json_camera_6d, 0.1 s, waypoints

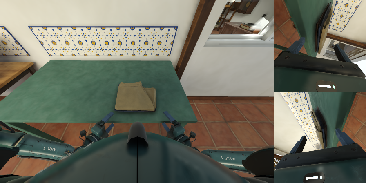R 167 167 561, -38 -53 76, 7 80 60, 99. L -153 171 558, 46 -49 74, 12 -80 -59, 99. Base. Head 0 48. Camera 1383, 0 -67 -74
{"right": {"position": [0.167, 0.167, 0.561], "rotation": [0.923, -0.282, 0.262, 0.075, 0.799, 0.597], "gripper": 0.099}, "left": {"position": [-0.153, 0.171, 0.558], "rotation": [-0.881, -0.358, 0.308, 0.117, -0.797, -0.592], "gripper": 0.099}, "base": [0.000, 0.000, 0.000], "head": [0.002, 0.838]}

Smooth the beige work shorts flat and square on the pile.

{"right": {"position": [0.166, 0.166, 0.561], "rotation": [0.923, -0.281, 0.261, 0.074, 0.799, 0.597], "gripper": 0.099}, "left": {"position": [-0.152, 0.171, 0.558], "rotation": [-0.885, -0.353, 0.304, 0.116, -0.799, -0.589], "gripper": 0.099}, "base": [-0.035, 0.000, 0.000], "head": [0.002, 0.835]}
